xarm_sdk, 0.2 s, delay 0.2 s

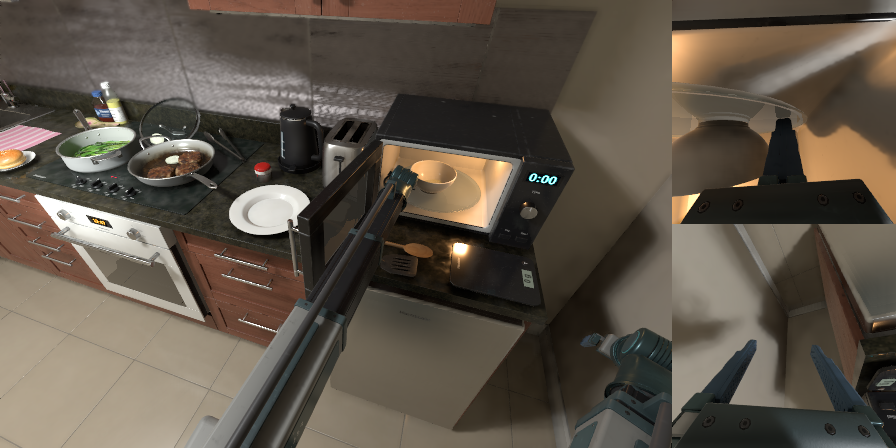R 535 -433 918, 51 -28 -81, 48 88 0, 80. L 978 97 976, 82 6 -57, -7 100 0, 0. Camera 38 26 1581, 72 24 -65, 32 -95 0
right.set_servo_cartesian([534.9, -432.6, 917.9, 179.9, 35.5, 151.5])
right.set_gripper_position(850)
left.set_servo_cartesian([977.7, 97.4, 975.8, 179.7, 55.0, -176.2])
left.set_gripper_position(0)

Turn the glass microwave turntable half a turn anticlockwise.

right.set_servo_cartesian([536.2, -432.6, 917.0, 180.0, 35.3, 151.6])
left.set_servo_cartesian([914.6, 58.0, 972.6, 180.0, 54.5, -177.9])
